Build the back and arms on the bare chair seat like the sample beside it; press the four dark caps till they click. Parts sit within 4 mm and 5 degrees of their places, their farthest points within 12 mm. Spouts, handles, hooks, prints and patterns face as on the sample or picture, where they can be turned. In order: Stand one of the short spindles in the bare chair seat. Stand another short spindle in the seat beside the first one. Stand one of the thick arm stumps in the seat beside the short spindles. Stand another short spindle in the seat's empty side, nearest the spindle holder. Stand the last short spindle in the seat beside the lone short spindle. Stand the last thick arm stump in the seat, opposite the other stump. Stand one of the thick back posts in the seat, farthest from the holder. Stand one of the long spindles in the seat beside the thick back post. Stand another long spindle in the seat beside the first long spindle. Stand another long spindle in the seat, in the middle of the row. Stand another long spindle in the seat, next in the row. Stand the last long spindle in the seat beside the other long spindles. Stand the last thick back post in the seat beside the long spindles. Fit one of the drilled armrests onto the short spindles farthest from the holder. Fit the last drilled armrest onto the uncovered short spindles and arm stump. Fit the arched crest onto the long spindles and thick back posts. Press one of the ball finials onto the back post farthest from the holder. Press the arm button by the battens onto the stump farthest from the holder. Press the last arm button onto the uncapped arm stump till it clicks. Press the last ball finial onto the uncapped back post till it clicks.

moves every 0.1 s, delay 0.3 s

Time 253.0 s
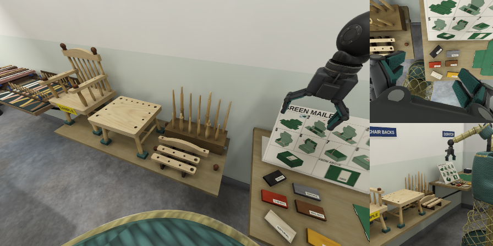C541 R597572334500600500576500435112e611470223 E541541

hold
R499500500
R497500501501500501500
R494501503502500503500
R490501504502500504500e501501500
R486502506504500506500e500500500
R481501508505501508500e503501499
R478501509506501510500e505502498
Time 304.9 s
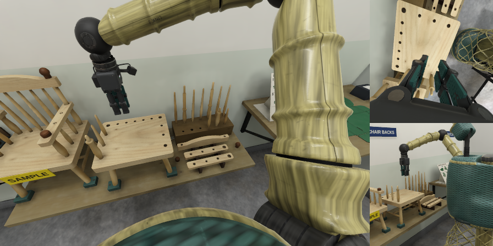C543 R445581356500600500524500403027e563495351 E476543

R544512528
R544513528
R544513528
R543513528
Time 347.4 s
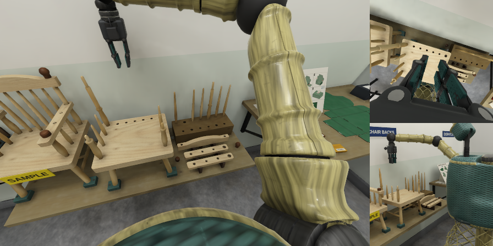C543 R440557402499600502597501524027e556511363 E476543

R542527519
R542528518
R541529517499500500500
R539531517
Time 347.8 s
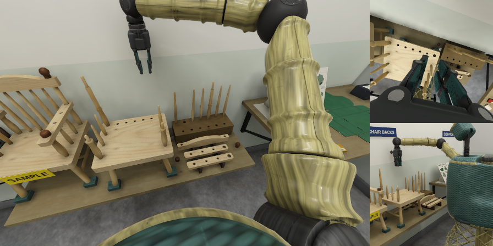C543 R459568411500600501597500524027e573518365 E476543

R536534516
R531538514
R525538511
R514531506
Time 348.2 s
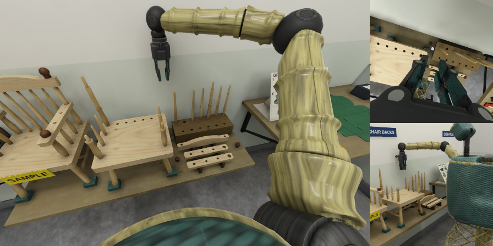C543 R477582419499600500597501524027e587527365 E476543

R505523502
R500513500500500499500
R499507499
R499503499500500500500
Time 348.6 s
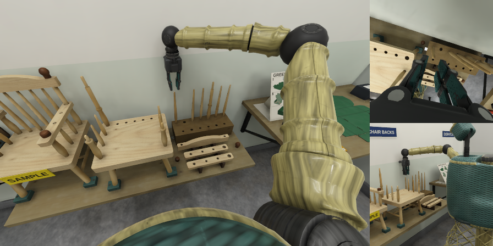C543 R486597423499600500597501524027e592533365 E476543

hold
hold
hold
hold
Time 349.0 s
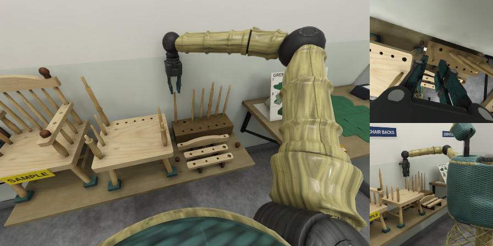C543 R486600423500600500597500524027e592534366 E476543

hold
R499500499
hold
R499499499
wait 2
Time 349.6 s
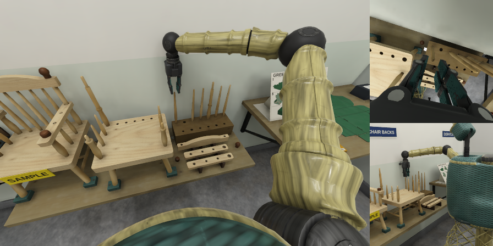C543 R486600423500600500597500524027e592534366 E476543

R499508500
R499516501
R500520501
R500519500
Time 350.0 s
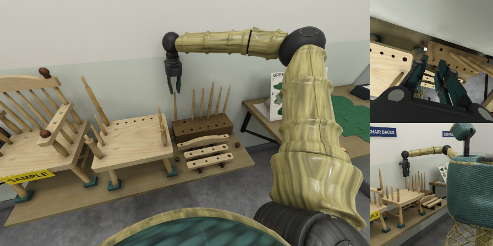C543 R486601423500600500597500524027e592534366 E476543

R500516499
R499511500
R499505500
R500501499
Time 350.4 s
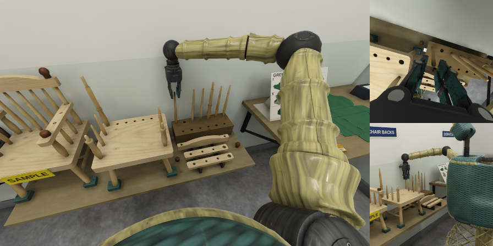C543 R486609423500600500597500524027e592537367 E476543

hold
R500499500500500500473
R499500500
hold
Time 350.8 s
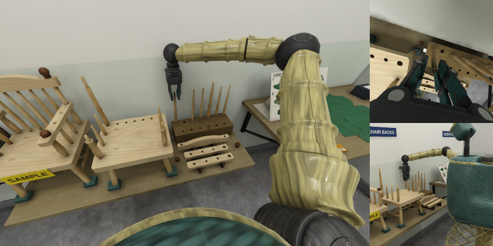C543 R486611423500600500597500524027e592538368 E476543

hold
R500498499
R500489500
R499478500
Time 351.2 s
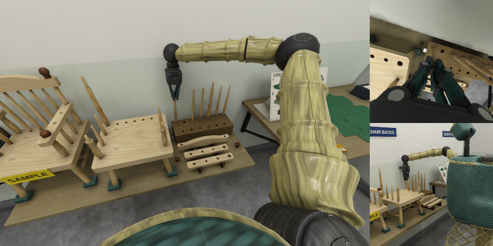C543 R486611423500600500597500524009e592538368 E476543

R497466499
R493458498
R483456496
R473458494
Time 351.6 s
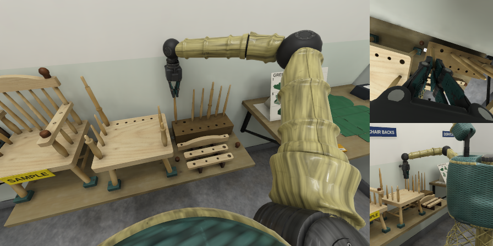C543 R485602423500600500597500524009e591534366 E476543

R465461492
R462465490
R461468487
R460469486
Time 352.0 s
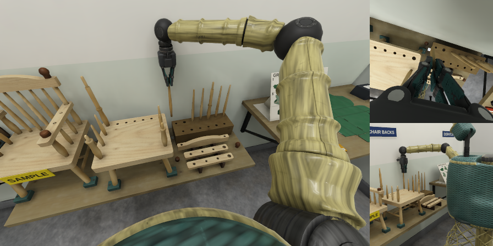C543 R475584421500600500597500524009e582526366 E476543

R459471485
R459473483
R459475481
R458475480
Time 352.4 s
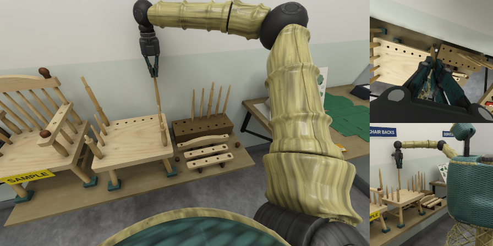C543 R457570415500600500597500524009e567518366 E476543

R458477478
R458480476
R458484474
R458488473
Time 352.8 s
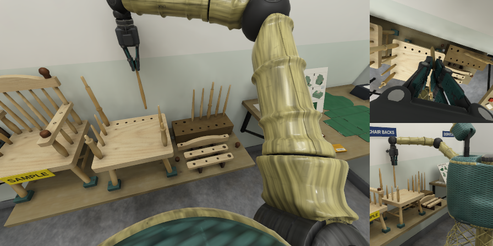C543 R439559406500600499597500524009e551512364 E476543

R458495472e465491491
R459503471
R464515474
R471524480
